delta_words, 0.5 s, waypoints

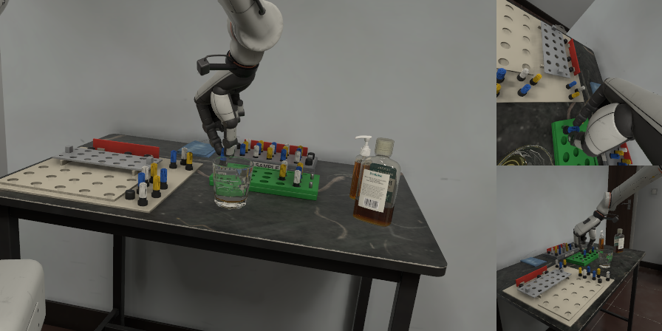R -35 240 974, 21 97 10, -61 5 79, 2, tips 21 47 177, 23 79 179, 9 62 100, -14 58 88, -31 57 80. Base. Camera 1078, 2 27 96, 100 -9 0

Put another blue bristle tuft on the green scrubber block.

R right 110 down 3 near 18 tipnear 4 tipleft 1 close 1t500504500i501497499m500500501r500500500l501500500 B500500500
